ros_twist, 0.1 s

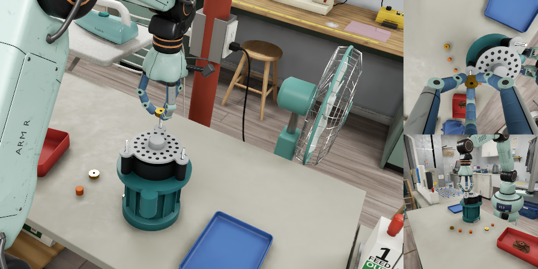R 476 -171 246, 1 0 -100, -83 56 -1, 21, tips 0 -17 146, 16 10 146, -17 10 146. Base. Camera -286 -227 733, 82 -4 -58, 4 -99 13

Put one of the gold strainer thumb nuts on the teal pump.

twist: {linear: {x: 0.011, y: -0.012, z: -0.020}, angular: {x: 0.00, y: 0.00, z: 0.00}}
gripper: {position: 0.006}
thumb: {thumb_x: 0.000, thumb_y: 0.000, thumb_z: 0.000}
index: {index_x: 0.000, index_y: 0.000, index_z: 0.000}
middle: {middle_x: 0.000, middle_y: 0.000, middle_z: 0.000}
cmd_vel: {linear: {x: 0.000, y: 0.000}, angular: {z: 0.00}}
